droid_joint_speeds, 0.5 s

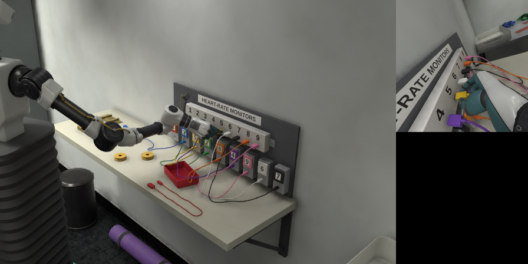R joints 13 48 65 -19 -55 153, 457 -755 1062, 76 -47 -46, -54 -84 -3, 0, tips 9 41 121, 15 67 126, 6 45 62, -11 43 56, -22 42 51. Torso joints 445. Base. Camera -1206 -1324 1829, 85 34 -41, 37 -93 1

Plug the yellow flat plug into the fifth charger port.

[0.00, 0.02, 0.00, 0.03, 0.00, -0.01, 1.00, 0.000, 0.000, 0.000, 0.000, 0.000, 0.000, 0.000, 0.000, 0.000, 0.000, 0.000, 0.000, 0.000, 0.000, 0.000, 0.000, 0.000, 0.000, 0.000]
